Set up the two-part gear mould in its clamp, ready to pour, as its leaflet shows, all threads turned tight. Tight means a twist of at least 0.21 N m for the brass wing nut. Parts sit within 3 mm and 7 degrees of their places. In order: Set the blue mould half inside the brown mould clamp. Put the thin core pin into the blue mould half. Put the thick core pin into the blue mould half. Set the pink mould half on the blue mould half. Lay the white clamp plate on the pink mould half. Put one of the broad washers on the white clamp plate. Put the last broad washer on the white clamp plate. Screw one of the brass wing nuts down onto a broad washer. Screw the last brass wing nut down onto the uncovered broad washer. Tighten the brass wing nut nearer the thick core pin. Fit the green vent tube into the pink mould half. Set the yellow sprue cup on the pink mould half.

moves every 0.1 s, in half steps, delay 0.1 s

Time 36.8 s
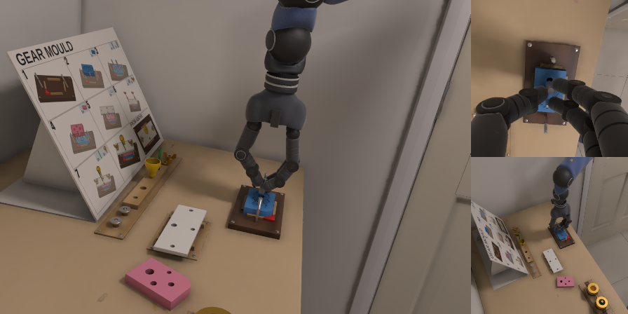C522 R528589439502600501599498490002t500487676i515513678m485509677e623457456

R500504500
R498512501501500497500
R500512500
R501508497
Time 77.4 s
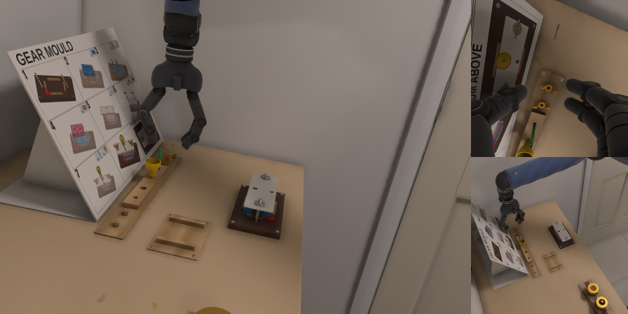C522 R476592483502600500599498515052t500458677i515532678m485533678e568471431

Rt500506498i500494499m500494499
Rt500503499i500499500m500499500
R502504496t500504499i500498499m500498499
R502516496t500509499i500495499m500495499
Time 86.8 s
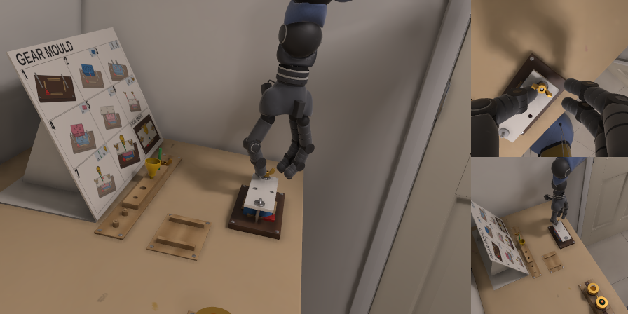C522 R532587452501600500589499545038t500469677i515530678m485530678e633458459

R517496534t500498500
R533498524
R540498507t500502499
R540498488t500504499
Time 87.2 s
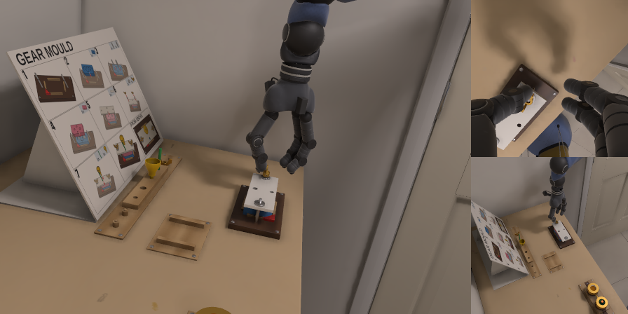C522 R536587459500600500589500545044t500463677i515530678m485530678e636459460

R534498471t500506499
R524500453t500506499
R508500440t500505500e490500499
R482496454e469496496
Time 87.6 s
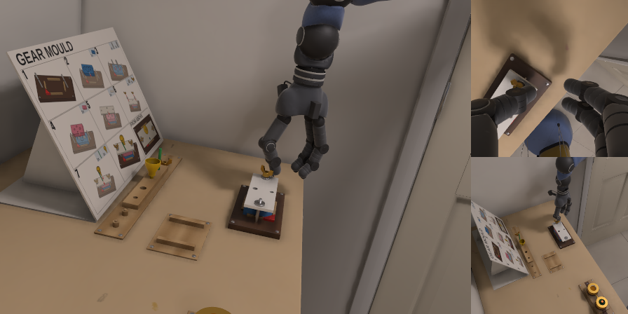C522 R542587454500600500590500543037t500471676i515530678m485530678e643459461

R464498474
R458500491t500496501
R463498512t500495501
R472498523t500494501
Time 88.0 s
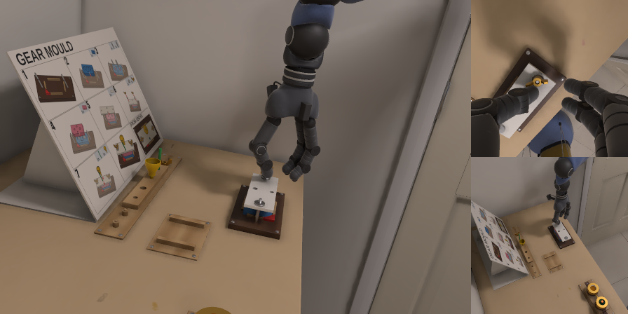C522 R535587450500600500590500545035t500472676i515530678m485530678e636458459

R486496519
hold
hold
hold
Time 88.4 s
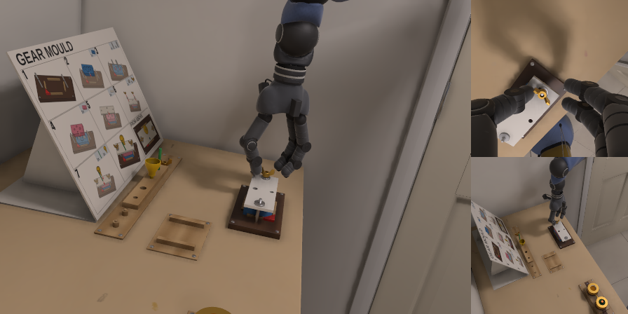C522 R532587453500600500589500545041t500466677i515530678m485530678e632459459

R506496513
R511498528t500502500
R524498530
R535498517t500503499
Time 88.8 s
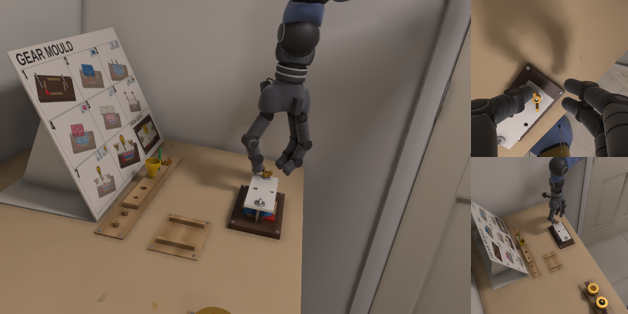C522 R533587457500600500589500545042t500465677i515530678m485530678e634459459

R542496499t500504499
R540496481500500500500t500505499e534500504
R528498462t500505499
R511498455
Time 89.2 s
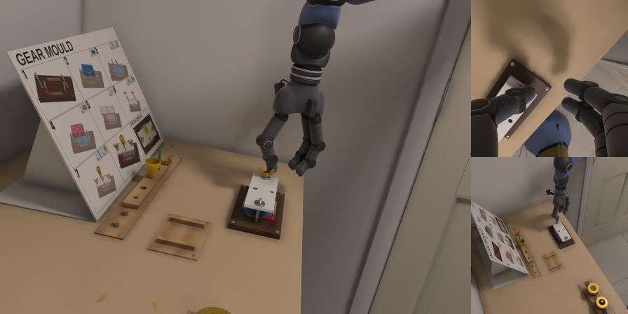C522 R541587457500600500590500544038t500469676i515530678m485530678e641459460

R491498458
R476500463t500498501
R465498480t500496501
R460498497
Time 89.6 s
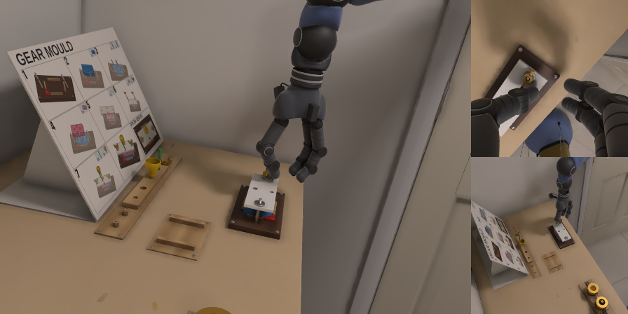C522 R538587449500600500590500544034t500473676i515530678m485530678e639459460

R465496516t500495501
R477498527t500495501
R494496535t500496501
R511496536e508502502
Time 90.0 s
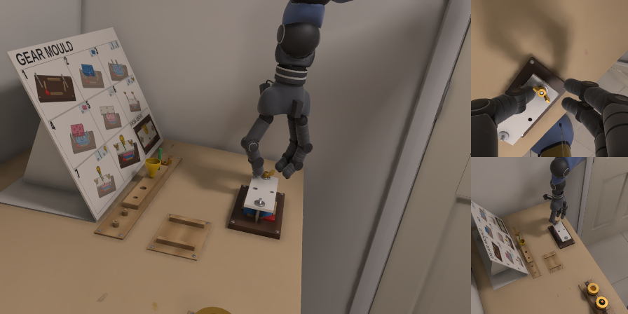C522 R532588453500600500589500545041t500467677i515530678m485530678e633459459

R528496527e524498504
R536494515t500502500
R527480504t500504499
R509464499t500505499
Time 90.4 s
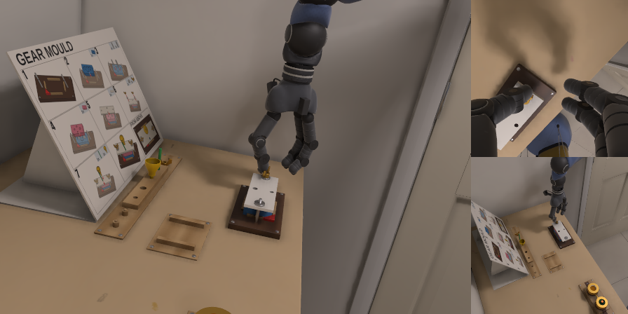C522 R537587459500600500590500545044t500464678i515530678m485530678e637459460

R493464497t500506499
R481474500t500503500
R454488506t500501500
R426498515500502500500t500499500
